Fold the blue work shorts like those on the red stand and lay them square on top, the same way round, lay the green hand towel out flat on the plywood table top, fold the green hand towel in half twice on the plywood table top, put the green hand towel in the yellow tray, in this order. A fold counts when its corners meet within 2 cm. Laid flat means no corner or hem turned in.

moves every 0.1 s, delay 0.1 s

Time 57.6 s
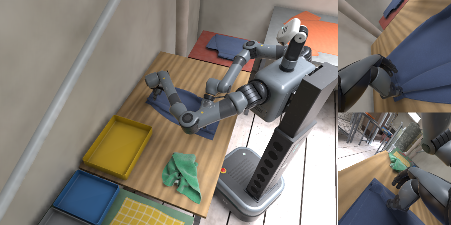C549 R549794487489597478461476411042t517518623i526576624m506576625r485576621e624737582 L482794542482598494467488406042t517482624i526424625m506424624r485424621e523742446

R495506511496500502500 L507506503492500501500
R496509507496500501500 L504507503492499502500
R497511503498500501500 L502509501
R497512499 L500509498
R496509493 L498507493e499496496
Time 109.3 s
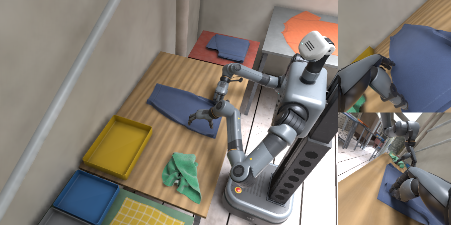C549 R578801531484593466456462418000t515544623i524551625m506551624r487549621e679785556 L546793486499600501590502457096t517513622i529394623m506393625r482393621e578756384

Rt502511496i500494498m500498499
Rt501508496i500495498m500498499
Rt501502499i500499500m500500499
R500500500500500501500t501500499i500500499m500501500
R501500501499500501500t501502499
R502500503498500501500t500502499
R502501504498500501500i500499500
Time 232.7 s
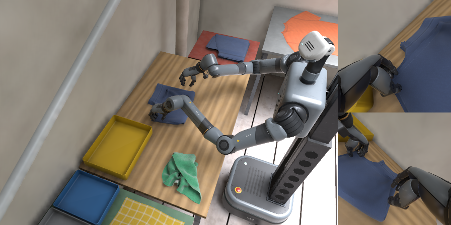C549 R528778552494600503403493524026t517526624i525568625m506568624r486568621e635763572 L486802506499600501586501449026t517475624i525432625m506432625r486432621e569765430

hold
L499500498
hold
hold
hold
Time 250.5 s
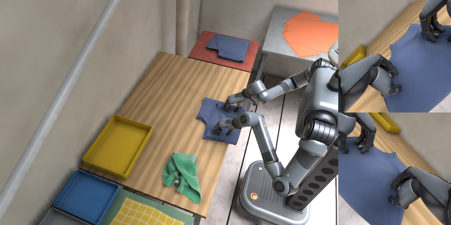C549 R596802517500600500402500517021t517528623i525567625m506565624r486561621e695779555 L578801477500600501586500448027t517476624i525433625m506432624r486432621e632784386

Lt500498500m500500501
Lt500498500i500499501
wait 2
R499500500 L498501499t499498500
L498500499
R499499500 L498499499i500499500
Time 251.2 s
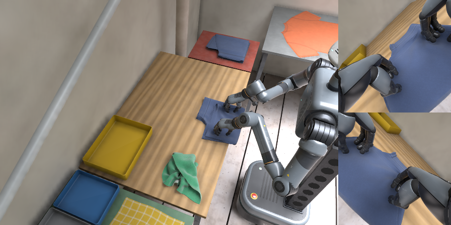C549 R595802517500600500402500517021t517528623i525567625m506565624r486561621e694779555 L578801477500600501586501448027t517475624i525432625m506432625r486432621e632784386

R499498500 L499499499
L498499499
R498499499 L497499499t500499499
R497500499 L496499498
R496500499 L496500498
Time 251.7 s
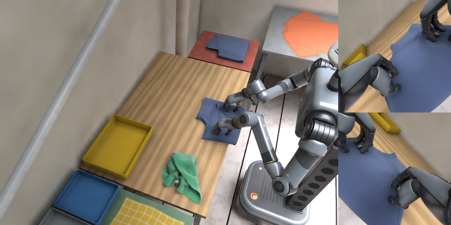C549 R594801517500600500402500517021t517528623i525567625m506565624r486561621e694779555 L577801477500600501586500448025t516474624i525431625m506432625r486432621e631784386

R496500499 L496500499t500501500
R497500499 L496500499
R497500499 L497500499i500500499
R497500499 L497500498i500501500
R497500499
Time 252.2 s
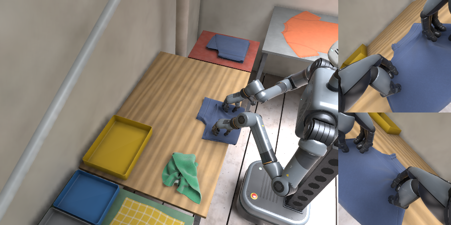C549 R593801517500600500402500517021t517528623i525567625m506565624r486561621e692779555 L575801476500600500586500448026t516474623i525431625m506432625r486432621e631784386

L499500499
L499500500
hold
hold
hold
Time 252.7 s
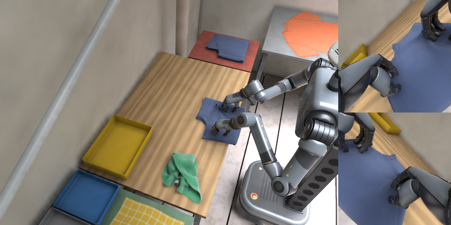C549 R592801516500600500402500517021t517528623i525567625m506565624r486561621e691779555 L574801475500600500586500448025t516474623i525432625m506432625r486432621e631784386

R500497500t500499500i500502500m500502500r500502500 L500497500t500506501i501494500m500495500r500495500
R499492500t500491501i501508501m500509501r499511501 L500492500t500512501i501489500m500489500r499489500
R499487500500500501500t500483501i501515501m500517501r499516500 L499487501500500501500t500516500i501484500m500485500r499485500
R498484501500499502500t500482500i501515500m500517500r498520500 L498484501500499501500t500513500m500488500r499488500
R498483503500496504500i501510499r499514499 L498483502502498503500
R497484504499494506500r499508499 L497484503503497505500
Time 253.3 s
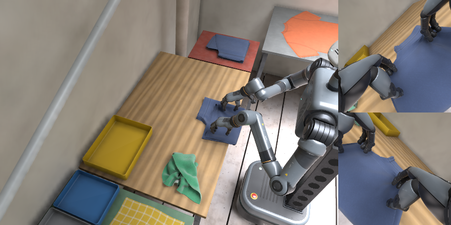C549 R591796516499600500401499517050t517514624i527580626m506581625r485577622e690779555 L574796476499600500586501449055t516489624i527417625m506417625r484417621e629784387

R497486506499494507500 L497486504503496506500
R496487507499494507500 L496487505503496506500
R496490508499495506500r500501500 L495490506503497505500
R496493508499495506500 L495493506503497505500
R496496507499496505500 L496496505502497504500
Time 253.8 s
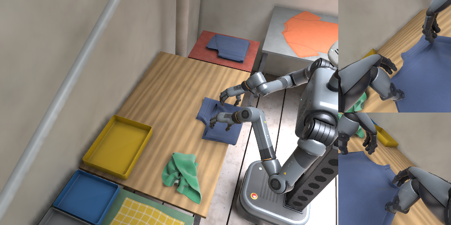C549 R589789520487599498401488506060t517509623i527585625m506585624r484585621e693777559 L571788478489599506588513455060t516492624i527415625m506415625r484415621e628784389

R498498505499497503500 L497497504501498503500
R499499503 L498499502
R499499500500500501500
hold
hold
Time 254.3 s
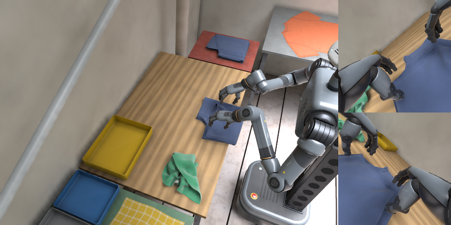C549 R588787522482598496402482502060t517508623i527585625m506585624r484585621e696775560 L570787480484598508589517458060t516492624i527415625m506415625r484415621e628784391

B499500500
B492500500
B480500500
B466500500
B454500500
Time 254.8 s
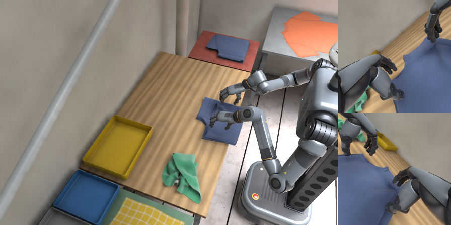C549 R590788521483598496402483502060t517508623i527585625m506585624r484585621e700776559 L572788479485599507589517458060t516492624i527415625m506415625r484415621e631784389

R504498499 B446500500
B441500500
B440500500
B443500500
B450500500
